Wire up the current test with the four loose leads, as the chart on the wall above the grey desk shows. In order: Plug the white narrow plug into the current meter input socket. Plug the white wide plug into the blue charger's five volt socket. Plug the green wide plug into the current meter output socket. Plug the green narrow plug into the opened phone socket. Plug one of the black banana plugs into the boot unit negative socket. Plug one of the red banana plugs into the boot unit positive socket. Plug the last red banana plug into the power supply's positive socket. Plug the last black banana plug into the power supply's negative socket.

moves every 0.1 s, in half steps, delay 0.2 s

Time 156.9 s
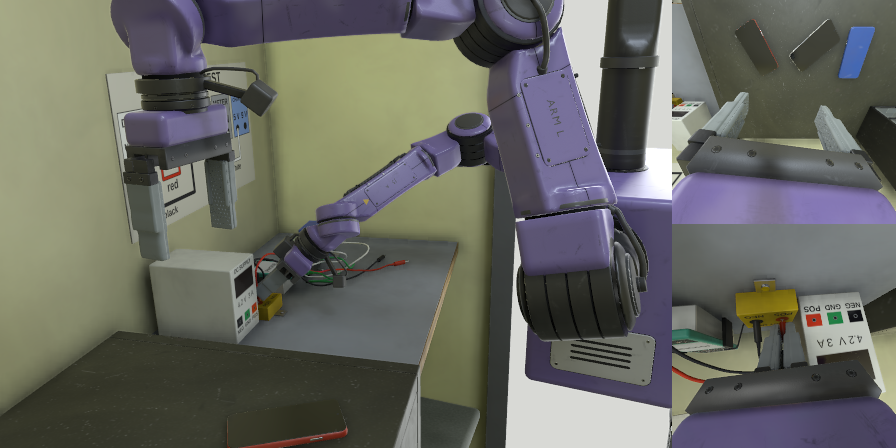C517 R458615520426567508490500401008e568549550 L461546393500600500453500412094e542494410

hold
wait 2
R498544502498502488500
R499546504
R499550504497502486500
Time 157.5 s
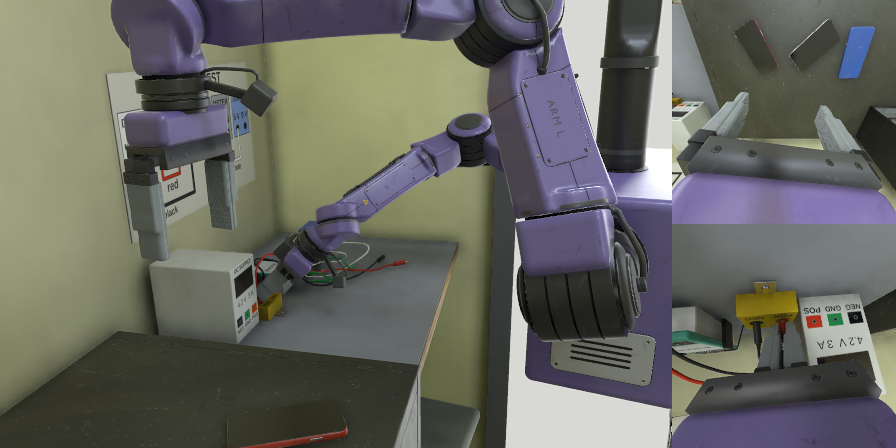C517 R458616520426567508490500401008e568549550 L461546393500600500453500412094e542494410

R499552504
hold
R498548502497500486500
hold
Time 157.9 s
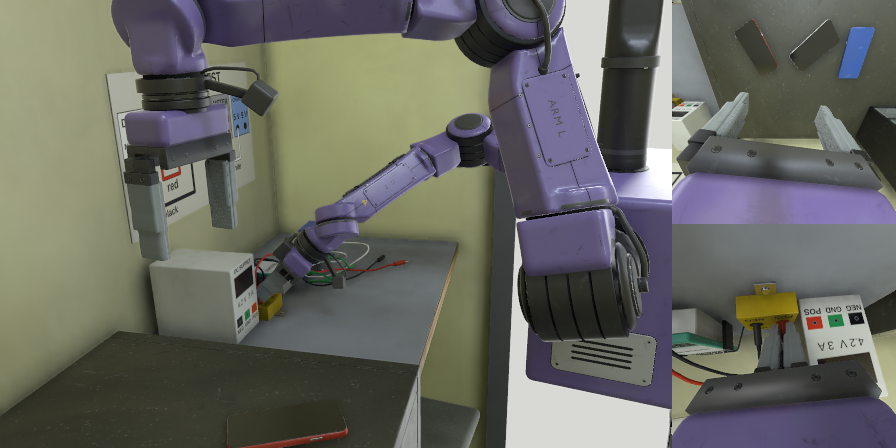C517 R458616520427568508489500401008e568549550 L461546393500600500453500412094e542494410

hold
hold
R499552504 L476512532500500498460
L461522559500500498460
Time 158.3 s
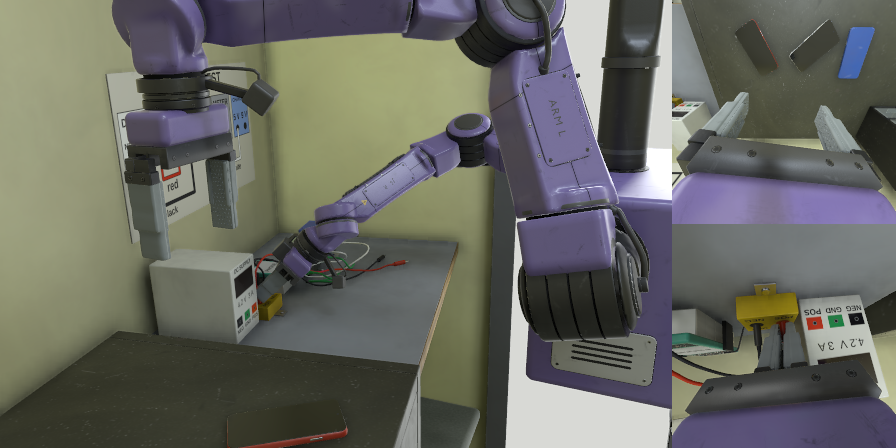C517 R458616520427568508489500401008e568549550 L461545393499600500453500412094e542494410

R498528502499500494500 L445532589500502500460
R500506500500500498510 L436538607500506502460e464524534
R498500500498500498509 L432540616506516509500e468526535
R502496500498500498500 L435538620510526516500
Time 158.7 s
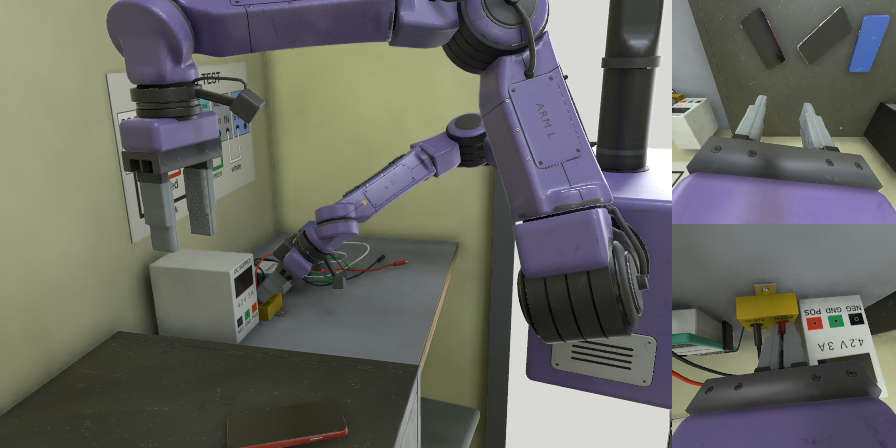C517 R458616520427567508489500401010e568549550 L454550405499600500452500412018e537496413

R526478497 L440536617515532521500e475516515
R556466493 L442534616517534523500e470512504
R580452490e558470535 L441534618519536521500
R588438492500504498507 L438536623519536521500
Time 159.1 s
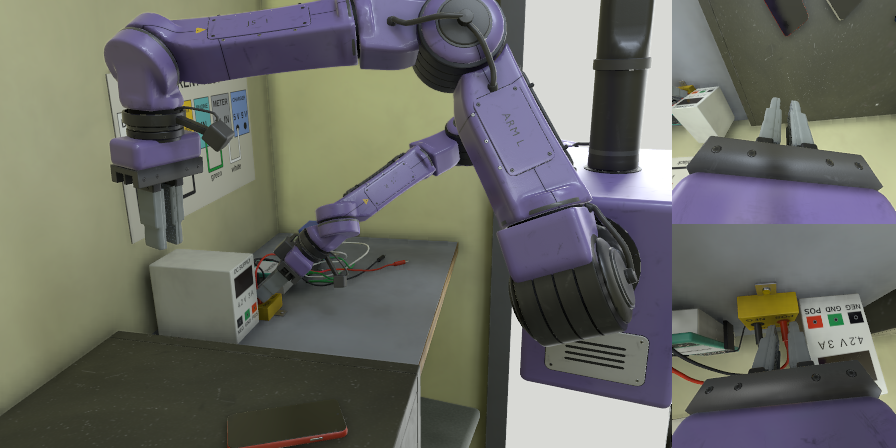C517 R462614520427568507489499401017e571547552 L443556426490599508438500422013e532500417

R581420497499524496500 L440538625521536520500
R568408504498550492500 L444538626522536518500
R553398518498568488500 L454538624524536517500
R546402535497576486500 L462540624524536516500
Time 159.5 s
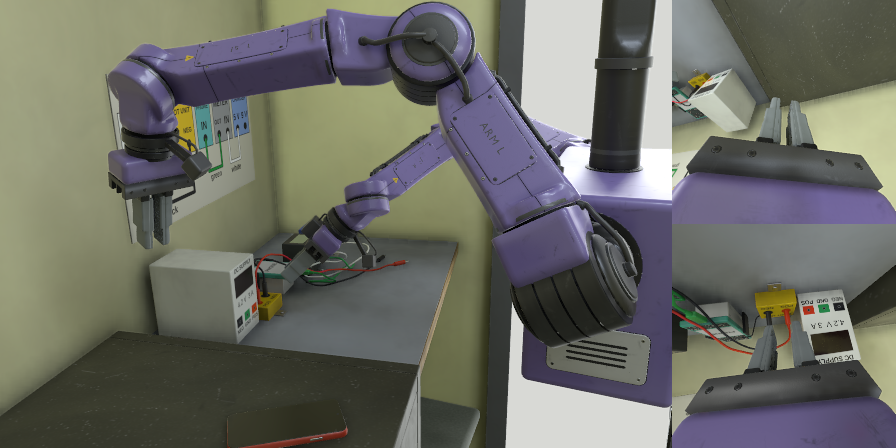C517 R474603520428569513482499402024e580541556 L434562446483597520424500435013e526503418

R554422562495580487500 L474544628524536516500
R569448586494582489500e517456484 L487544633524536516500e466542523
R582474599492582491500 L498544637525536513500e468546525
R587490605490580492500 L504544636525536511500
